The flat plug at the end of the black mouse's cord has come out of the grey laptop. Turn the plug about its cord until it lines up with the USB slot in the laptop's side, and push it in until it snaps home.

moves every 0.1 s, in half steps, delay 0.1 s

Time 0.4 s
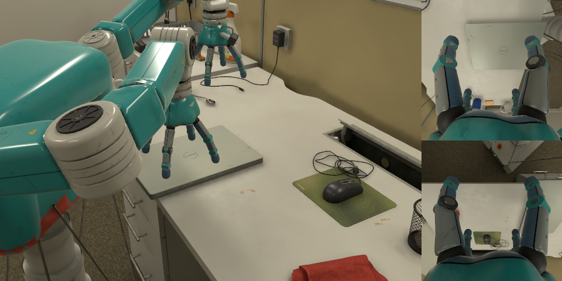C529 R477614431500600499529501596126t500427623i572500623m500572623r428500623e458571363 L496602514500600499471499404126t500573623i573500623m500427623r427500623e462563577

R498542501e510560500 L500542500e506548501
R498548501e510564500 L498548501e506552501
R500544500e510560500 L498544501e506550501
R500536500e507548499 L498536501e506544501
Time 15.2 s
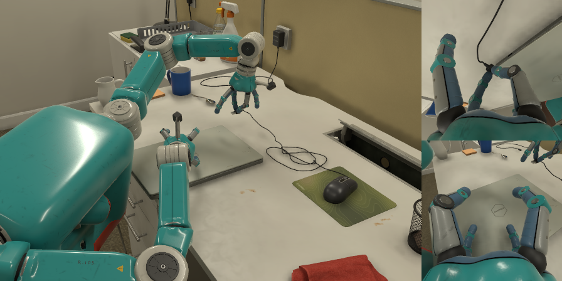C529 R471652508501538593570566472092t500447623i553500623m500552623r447500623e467650389 L514650564483598507546514412003t500508622i576500622m500492623r425500622e454607581

R496506511
hold
hold
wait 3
R499494498
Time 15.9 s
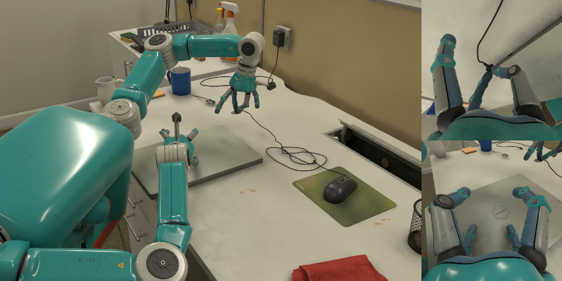C529 R471653509501538593570566472092t500447623i553500623m500552623r447500623e467650390 L514650564483598507546514412003t500508622i576500622m500492623r425500622e454607581

hold
hold
R498498501
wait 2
R498504501
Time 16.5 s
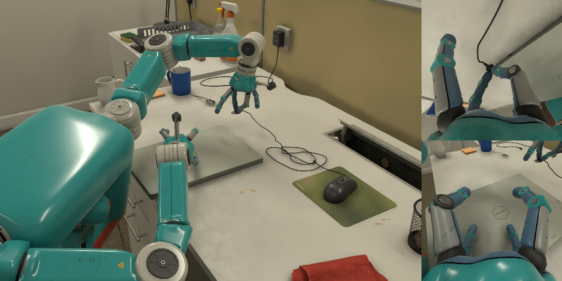C529 R471652509501538593570566472092t500447623i553500623m500552623r447500623e467650390 L514650564483598507546514412003t500508622i576500622m500492623r425500622e454607581

R498508501
R499512498
R499512498
R498512501
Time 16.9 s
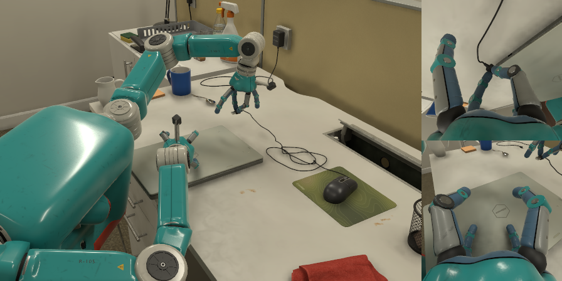C529 R471655509501538593570566472092t500447623i553500623m500552623r447500623e467651390 L514650564483598507546514412003t500508622i576500622m500492623r425500622e454607581

R498510501
R498514501
R498518501
R500518503m500504500r497500500
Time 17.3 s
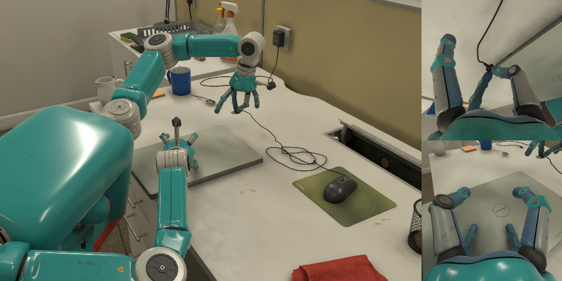C529 R471656509501537593570566473088t500447623i553500623m500549623r451500623e466653390 L514649564483598507546514412003t500508622i576500622m500492623r425500622e454607581

Rr495500499
R501516502m500507499r493500499
Rm500508499
Rm500510499r491500500 L500500500
R500520503m500511500r490500500 L502510496
R500524503m500512499r489500499 L502524490498502501500
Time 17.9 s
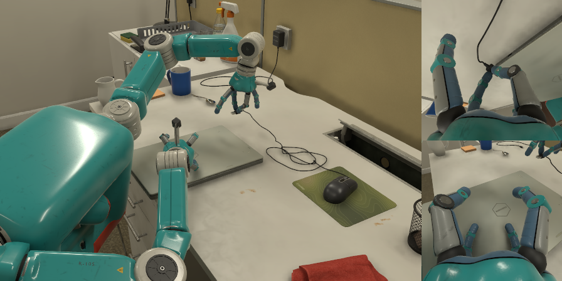C529 R471656509501537593570566473088t500447623i553500623m500548623r452500623e466653390 L514650564483598507546514412003t500508622i576500622m500492623r425500622e455607581

R500526503m500513499r488500499 L504534483497504503500
R500530503m500514499r487500499 L506542482497504503500
Rm500515499r486500499 L505542481498504504500
Rm500516499r485500499 L502538483498504504500
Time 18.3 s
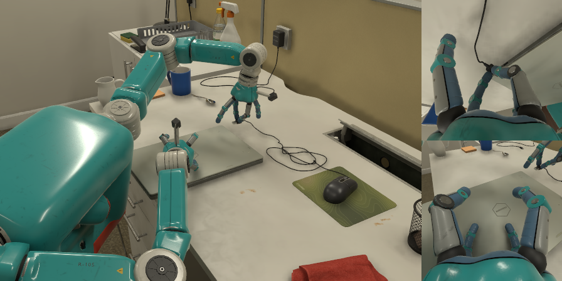C529 R471656509501536593571566474088t500447623i553500623m500548623r452500623e466653390 L515659559481598506543514411003t500508622i576500622m500492623r425500622e457607581

R501532502r484500499 L498530488
Rm500518498r483500499 L495522491
Rr482500499 L495516494
Rm500519497r481500498 L495510497
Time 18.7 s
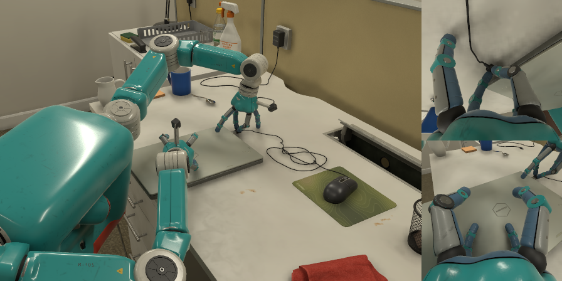C529 R471656509501536593571566474088t500447623i553500623m500548623r452500623e466653389 L514664557480598506542514410003t500508622i576500622m500492623r425500622e458608581

Rm500520497r480500498
Rm500521497r479500497
Rm500522497r478500497
Rm500523497r477500497
Rm500524496r476500496
Rm500525496r475500496
Rm500526495r474500495
Rm500527495r473500495
Rr472500495 L503502503
Rm500528494r471500494
Rm500529494r470500494
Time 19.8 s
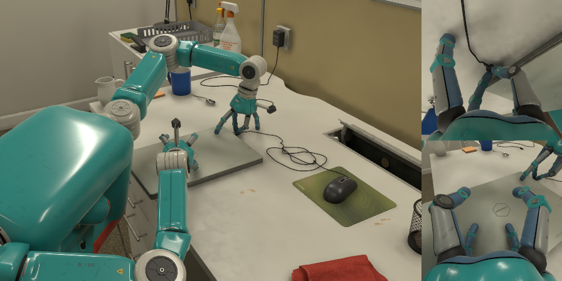C529 R471656509501536593571566474088t500447623i553500623m500548623r452500623e466653389 L514665557480598506542514410003t500508622i576500621m500492623r425500622e457608581

Rm500530494r469500494
Rm500531493r468500493
Rm500532493r467500493
Rm500533492r466500492 L498502501
L494504499
Rm500534491r465500491 L493504498
Rm500535491r464500490 L496504498
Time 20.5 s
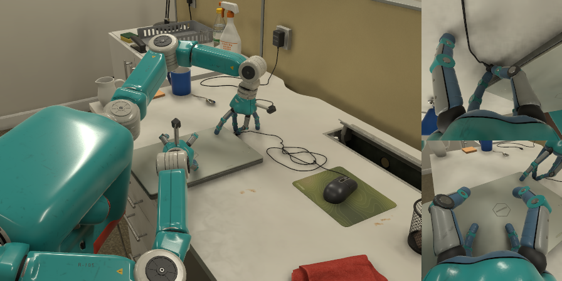C529 R471656509501536593571566474088t500447623i553500623m500549623r452500624e466653389 L513665557481598506542514410003t500508622i578500620m500492623r425500622e457608581

Rr463500490 L496504498
Rm500536490 L497506497
Rm500537490r462500489 L496506495
Rm500537489 L498508494
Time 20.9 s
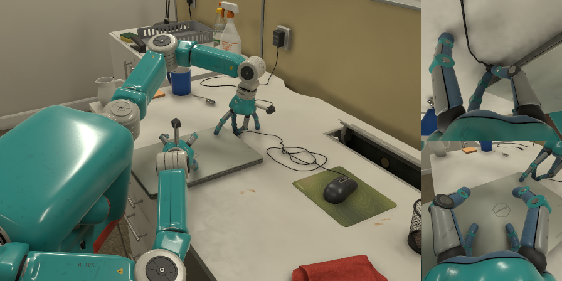C529 R470656509501536593571566474089t500447623i553500623m500550623r451500624e466653389 L513665556481598506543514411003t500508621i578500620m500492623r425500622e457608581

Rm500537489r462500488
Rm500537489r462500488 L495504497498498504500
Rm500537488r462500487 L493504498498496504500
Rm500538488r462500487 L493502498498494504500
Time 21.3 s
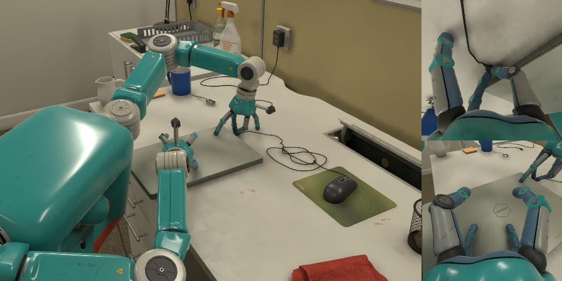C529 R470656509501536593571566474090t500447623i553500623m500551623r449500623e466654390 L513665556481598506544514411003t500507621i579500620m500491623r425500621e456608581

R501534502r462500487 L490502498
R503534500m500537488
Rr463500488 L493502498497498503500
Rr464500488 L496502498
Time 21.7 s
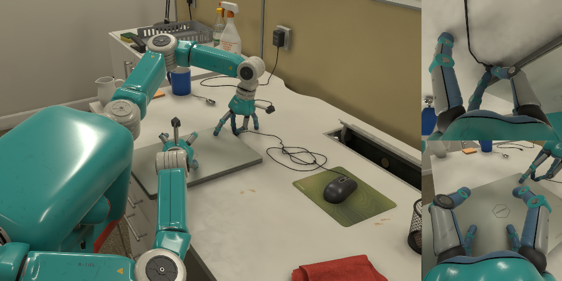C529 R470655509501536593571566474093t500447623i553500623m500553623r446500623e466653390 L512665556481598506546514412003t500507621i579500620m500491623r425500621e456607581

R504534502
Rr466500489
hold
hold
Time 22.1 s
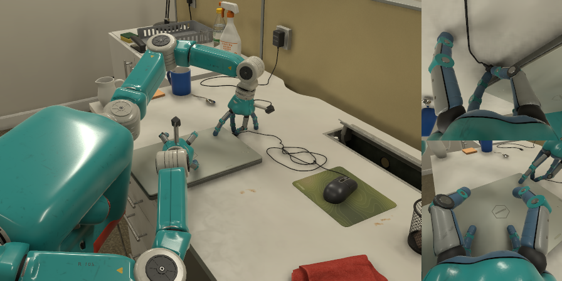C529 R470655509501536593571566474095t500447623i553500623m500555623r445500623e466653390 L512665556481598505546513412003t500507621i579500620m500491623r425500621e456607581

R503534500m500533489r468500490
Rm500532489
Rr469500490
Rr470500490
Rm500530490
Rr471500491
Rm500529490
Rr472500491
R504534502m500528491r473500492
hold
Rm500527492r474500492
hold
Rm500526492r475500493
Rm500526493
Rm500525493r476500493
Rr477500494
Rm500524493
Rm500524494r478500494
Rm500523494
Rr479500495
Rm500522495
Rr480500495
Rm500521495
Rr481500496
Rm500520495r482500496
hold
Rm500519495r483500496
Rm500519496
Rm500518496r484500497
hold
Rm500517496r485500497
hold
Rm500516497r486500498
hold
Rm500515497r487500498
hold
Rm500514497r488500498
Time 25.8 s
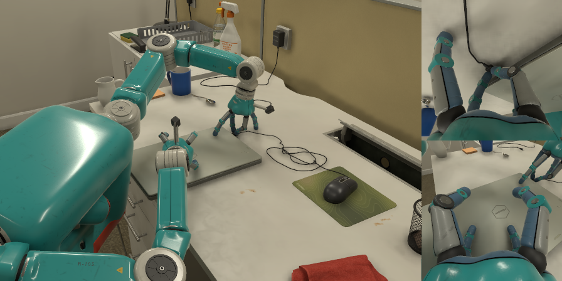C529 R470655509501536593571566474095t500447623i553500623m500555623r444500623e466653390 L512665556481598505546513412003t500507621i580500620m500491623r425500621e456607581

Rr489500498 L497500500500502503500
Rm500513498
Rr490500498 L496500498
R504534502m500513498 L495500497498502501500
Rm500512498r490500499
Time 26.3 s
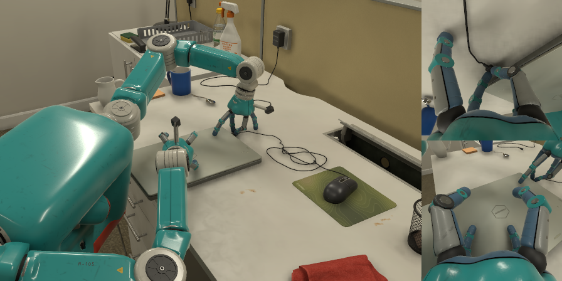C529 R470655509501536593570566474094t500447623i553500623m500555623r445500623e466653390 L512665556481598506545514412003t500507621i579500620m500491623r425500621e455607581

Rr490500499
Rm500512498r491500499
hold
Rr491500499 L499500498
Rr491500499
Rm500512498r491500499
Rm500512499r491500499
Rr491500499
Rm500512499r491500499
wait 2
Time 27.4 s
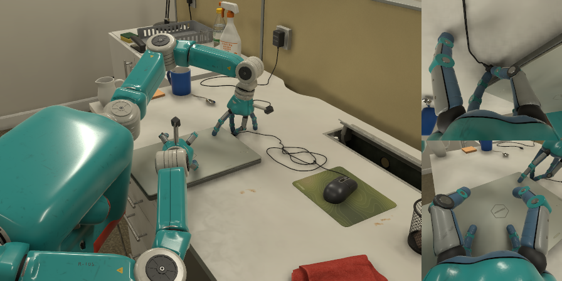C529 R470655509501537593570566473092t500447623i553500623m500553623r447500623e466653390 L511665556481598506545514412003t500507621i579500620m500491623r425500621e455607581

Rr491500500
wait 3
Rr490500499
hold
Rr490500498
hold
Rm500514498r489500498
hold
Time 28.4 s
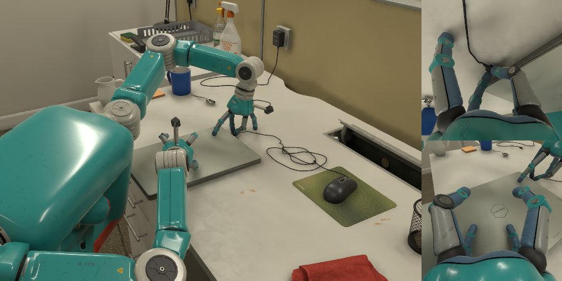C529 R470655509502537593571566473091t500447623i553500623m500552623r449500623e466653390 L511665556481598506545514412003t500507621i579500620m500491623r425500621e455607581

R503532503
Rm500515498r488500498
hold
Rr487500498
Rm500516498
hold
Rr486500499
hold
Rm500517497r485500498
Rr485500498
Rm500518497
Rr484500498
hold
hold
Rm500519497r483500497
hold
hold
Rm500520497r482500497
hold
hold
Rm500521497r481500497
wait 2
Rr480500497
Rm500522496
hold
Rr479500496
Rm500523496
hold
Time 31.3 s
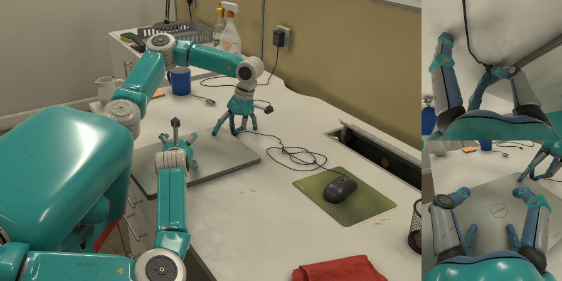C529 R470655509501536593570566473091t500447623i553500623m500551623r449500623e466653389 L511665556481598506545514412003t500507621i579500620m500491623r425500621e455607581

Rm500523495
Rr478500496
Rm500524495
Rr478500495
Rr477500495
Rm500525495
hold
Rm500525494
Rr476500495
Rm500526494
Rr476500494
Rr475500494
Rm500527494
hold
hold
Rr474500494
hold
Rm500528493
hold
Rr473500493
Rm500529493
hold
hold
Rr473500493
Rm500530492r472500493
hold
hold
hold
hold
Rm500531492
Rr471500493
hold
Rr471500492
Rm500531491
hold
hold
Rr471500492
Rm500531491
hold
hold
hold
hold
hold
Rm500532491
hold
Rr470500492
Rm500532490
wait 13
Rr471500491
hold
hold
hold
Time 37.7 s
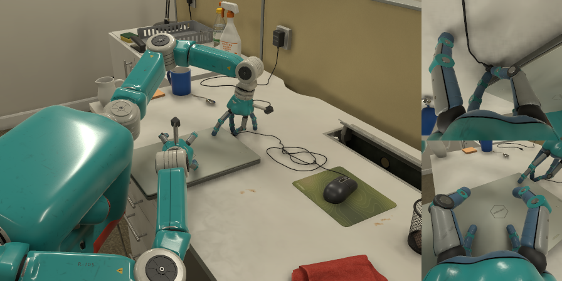C529 R470655509501536593571566474093t500447623i553500623m500553623r447500623e466653390 L511665556481598505545514412003t500507621i579500620m500491623r425500621e455607581

Rr471500492
hold
hold
hold
hold
hold
hold
hold
Rm500531491
Rr471500493
hold
hold
hold
hold
hold
hold
hold
Rm500530491
hold
hold
hold
Rr472500492
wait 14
Rr473500492
hold
hold
hold
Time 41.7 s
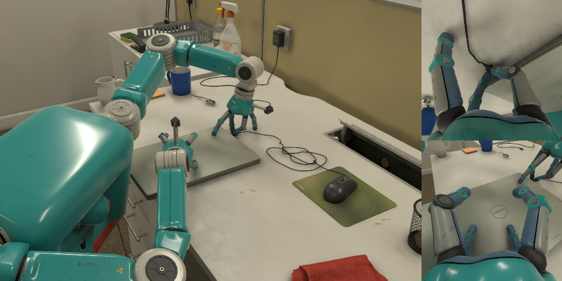C529 R470655509501536593571566474093t500447623i553500623m500553623r447500623e466653390 L511665556481598505545514412003t500507621i579500620m500491623r425500621e455607581

Rm500529491r473500493
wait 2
Rm500529492
R504534502496502501500
hold
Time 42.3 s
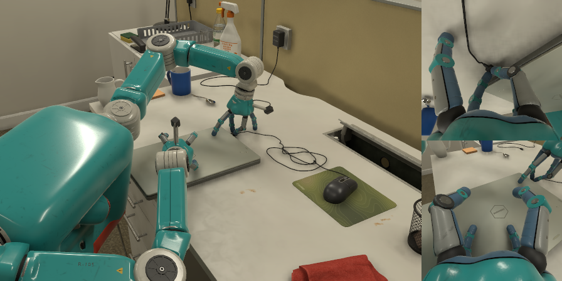C529 R470655509501536593571566474093t500447623i553500623m500553623r447500623e466653390 L511665556481598505545514412003t500507621i579500620m500491623r425500621e455607581

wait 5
Rm500529493r473500494
hold
hold
L504500502
Rr474500493 L505500503500502503500
L507500502504506507500
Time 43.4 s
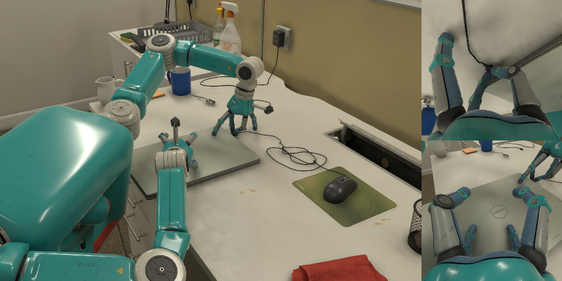C529 R470655509501536593570566474093t500447623i553500623m500553623r447500624e466653390 L512665556480598505545514412003t500507621i578500621m500491623r425500621e456607581

L507500502506510511500
hold
hold
hold
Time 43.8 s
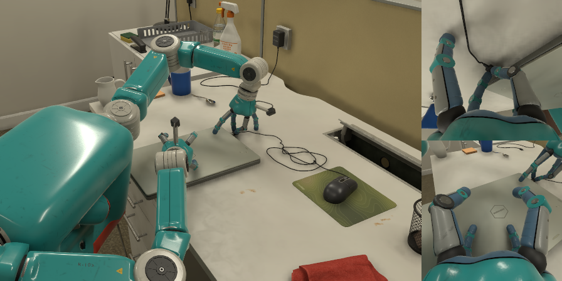C529 R470655509501536593571566474093t500447623i553500623m500553624r447500624e466653390 L512665556477597510540519410003t500507621i577500621m500491623r425500621e459608580

Rm500528492 L497504500
L494506499
L494506499
hold
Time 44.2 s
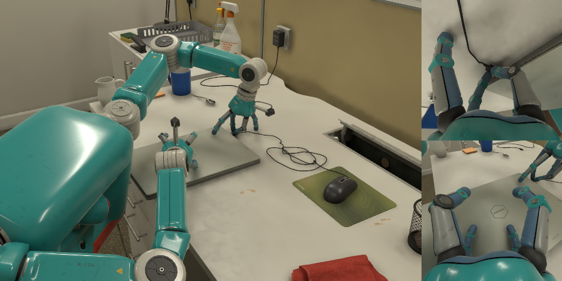C529 R470655509501536593571566474093t500447623i553500623m500553623r447500624e466653390 L511665555477597510540518410003t500507621i580500620m500491623r425500621e458608581

L499506498
hold
L499508496
hold
L497506497498500504500
L496504498497498505500
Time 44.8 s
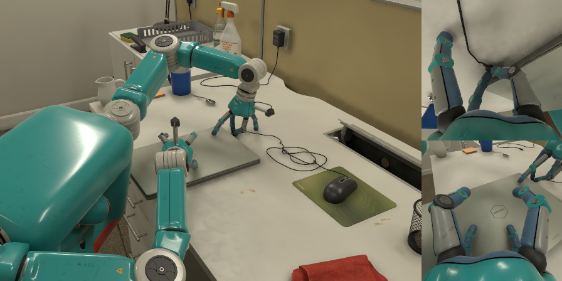C529 R470655509501536593571566474093t500447623i553500623m500553623r447500624e466653390 L512665555478597510541519411003t500507621i580500620m500491623r425500621e458608581

L496502501497496505500
L496502501498494504500
Rr475500492
hold
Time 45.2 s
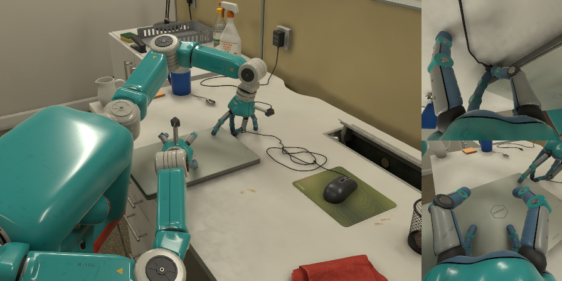C529 R470655509501536593570566474093t500447623i553500623m500553623r447500624e466653390 L511665555477597509543519412003t500507621i581500619m500491623r425500621e458608581

hold
Rr475500493 L494502499
Rr475500494 L493502498498498504500
L490500498
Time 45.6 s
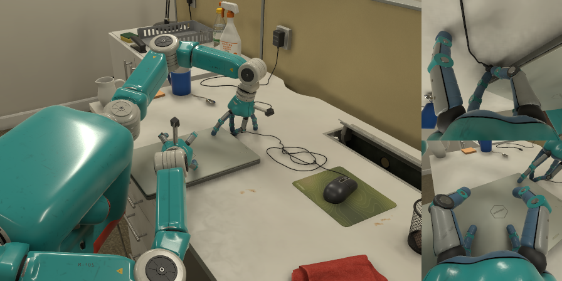C529 R470655509502536593570566473093t500447623i553500623m500553623r447500622e466654390 L511665555477597509543519412003t500507621i581500619m500491623r425500621e458608581

Rm500528492 L489500496498498504500
hold
hold
Rm500527492
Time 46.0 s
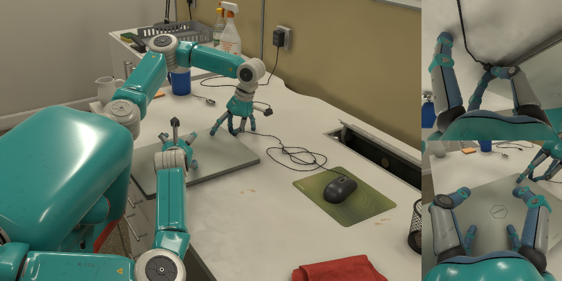C529 R470655509502536593570566474093t500447623i553500623m500553623r447500622e466654390 L510665554476597509544519412003t500507621i579500620m500491623r425500621e457608581

Rr475500495
hold
Rm500527493
Lt500482487
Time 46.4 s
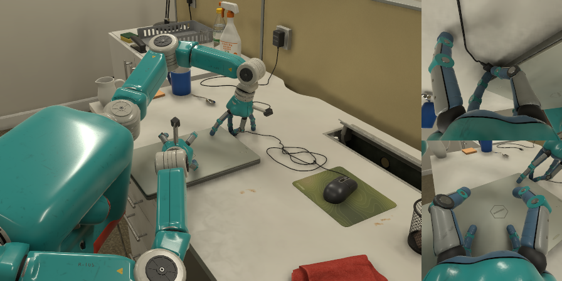C529 R470655509501536593570566474093t500447623i553500623m500553623r447500623e466654390 L510665554476597509544519412003t500507621i579500620m500491623r425500621e457608581

Lt500488491i501500499m500524481r495500498
Lt500500499i504500498m500506494r485500492
Lt500510502i510500494m500493499r485500491
Rr476500495 Lt500511503i516500489m500490500r485500490
Lt500511503i515500489m500489502
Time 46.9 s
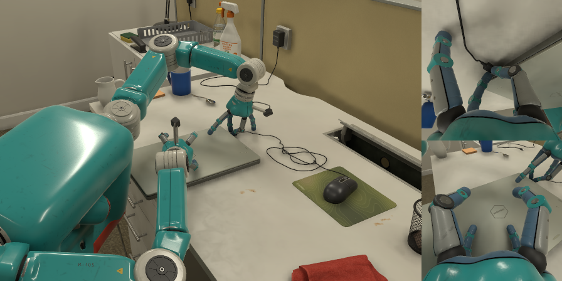C529 R470655509501536593570566474093t500447623i553500623m500553623r447500623e466653390 L509665554475597509544519412008t500512621i585500617m500490621r412500615e457608581

Rm500527494 Lt500504501m500494502r494500495
Li504500497
hold
Li499500501
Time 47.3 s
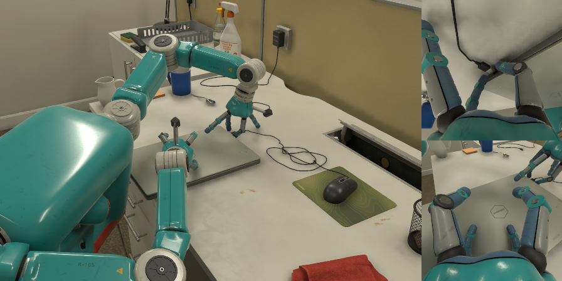C529 R470655509501536593571566474093t500447623i553500623m500553623r447500623e466653390 L509665554475596508544519412023t500518623i597500607m500482623r405500609e457608581

L501500502499500498500
L503500503498500491500
L504500507494498484500
L505502509492498478500
